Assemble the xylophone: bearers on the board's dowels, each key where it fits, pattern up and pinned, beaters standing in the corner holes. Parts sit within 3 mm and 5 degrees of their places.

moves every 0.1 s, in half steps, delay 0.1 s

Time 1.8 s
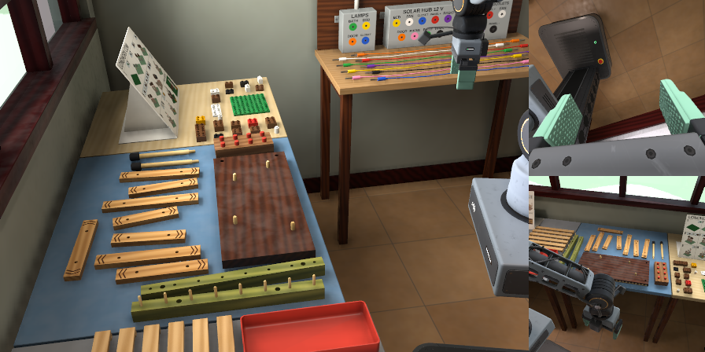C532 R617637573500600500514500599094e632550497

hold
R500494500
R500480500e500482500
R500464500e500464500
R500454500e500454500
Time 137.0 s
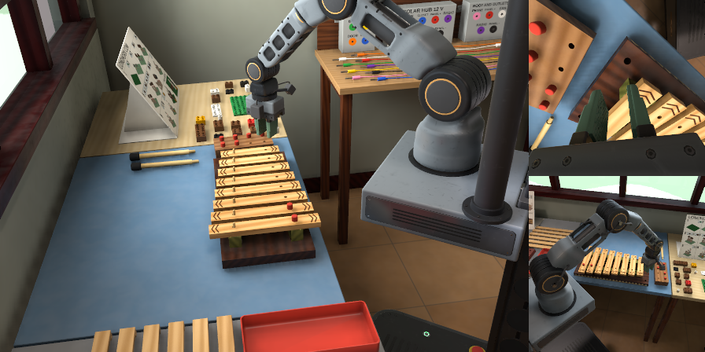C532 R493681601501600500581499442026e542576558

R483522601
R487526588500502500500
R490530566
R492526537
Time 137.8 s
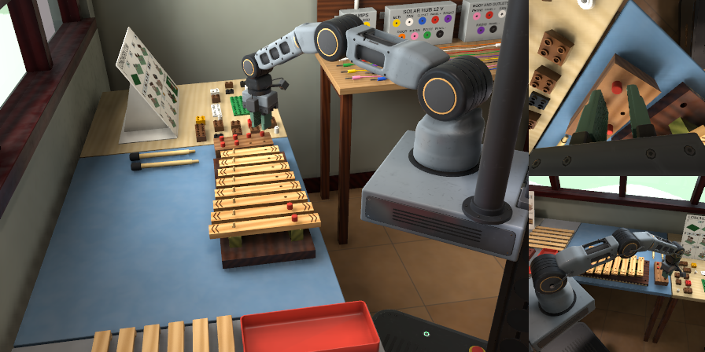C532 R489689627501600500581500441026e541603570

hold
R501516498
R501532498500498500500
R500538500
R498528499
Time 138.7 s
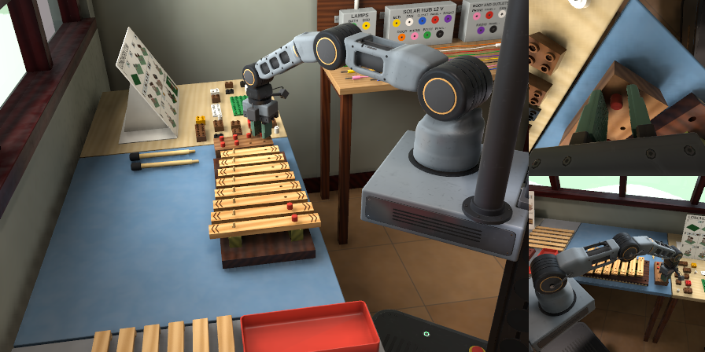C532 R489696627501600500581500442026e540609571

R500498500500500500474
hold
R500500500
hold
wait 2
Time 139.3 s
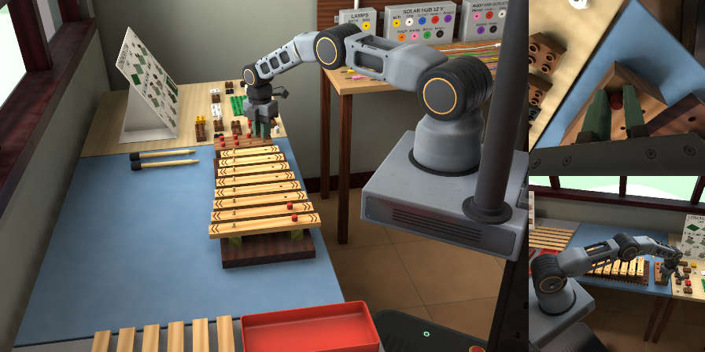C532 R489696627501600500581500442014e540608571

hold
hold
R500478500
R500440500
R501412490
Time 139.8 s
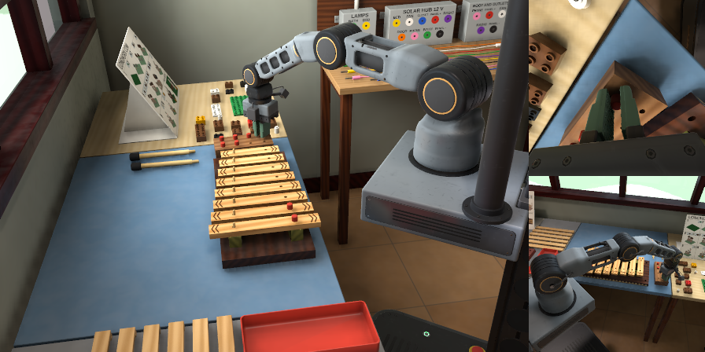C532 R489695627501600500581500442012e540607570

R504404470
R507422442
R512450416
R515478398
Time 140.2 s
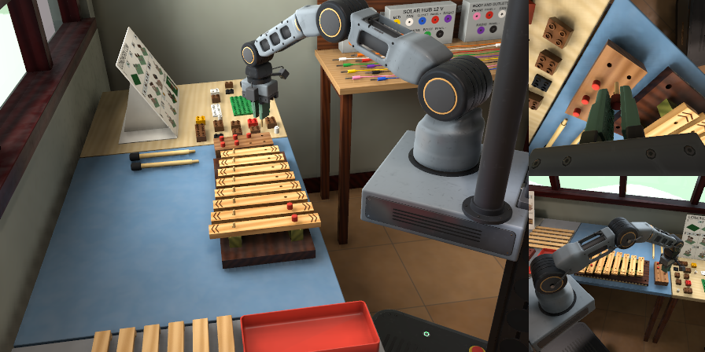C532 R489677621500600501581500442012e542588566

R517492393
R517500391
R517502391
R517502391
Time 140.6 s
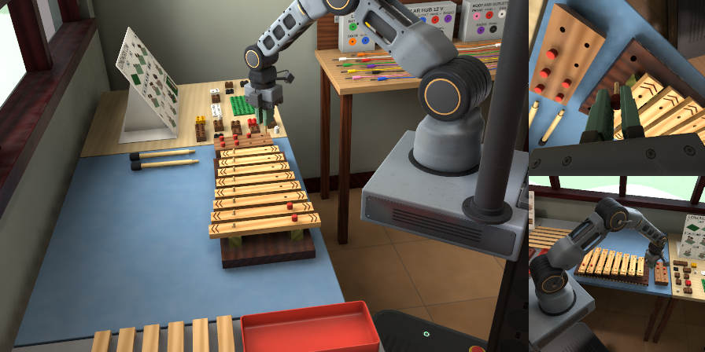C532 R493674599500600501581500442012e543571555

R515500390
R515500390500500500500
R517502391
R517502393
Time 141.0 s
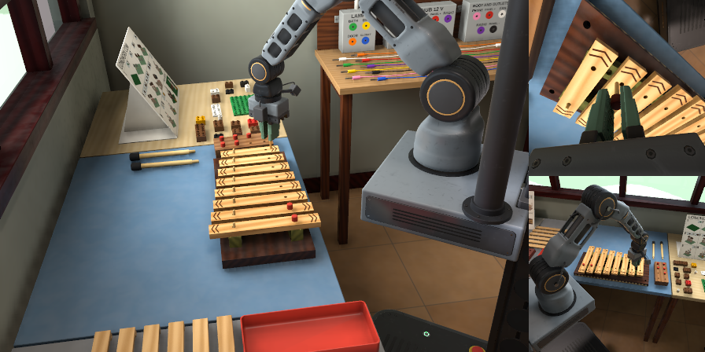C532 R496674576500600501581500442012e545561544

R517502393
R515502392
R515502390
R517504393
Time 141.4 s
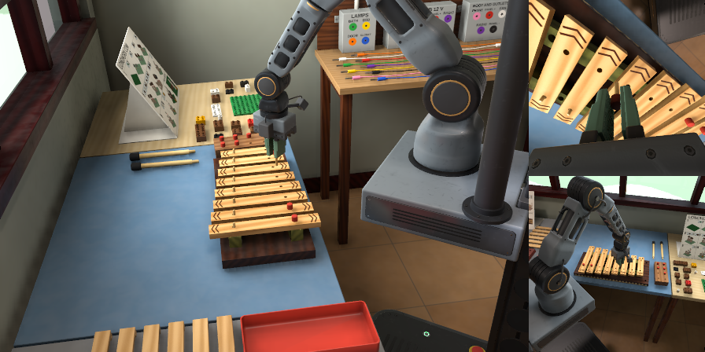C532 R499674556500600501581500442012e546555533

R517506393
R513508406
R510510426
R507510452
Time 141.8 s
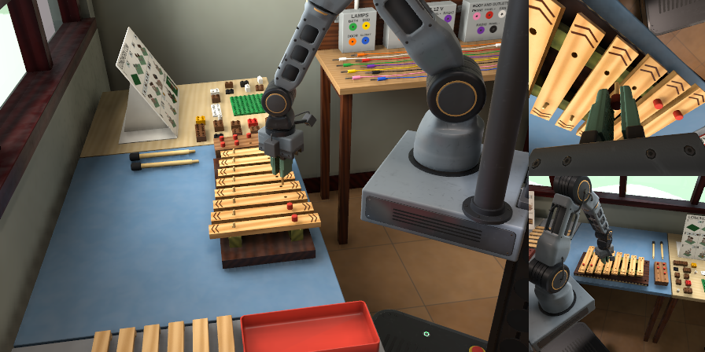C532 R503675532500600501582500442012e546552523

hold
hold
hold
R500500500
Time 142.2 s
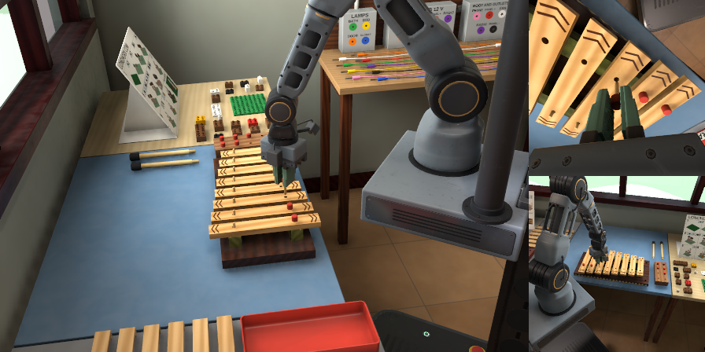C532 R504676526500600501581500442012e545552520

hold
R500504500
R500508500
R500512500
R500516500
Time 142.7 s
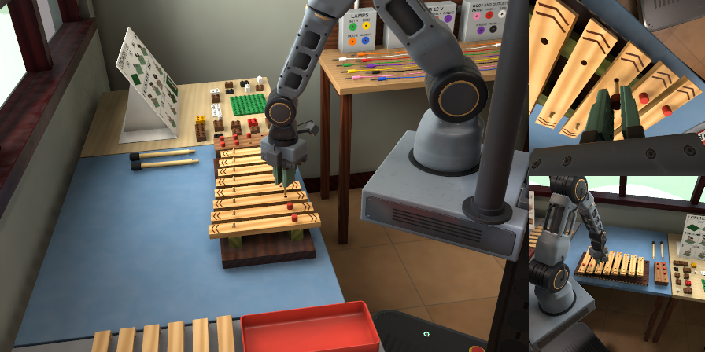C532 R504677526500600501581500442012e545553520

R500518500
R498518501
R499518502
R500518500
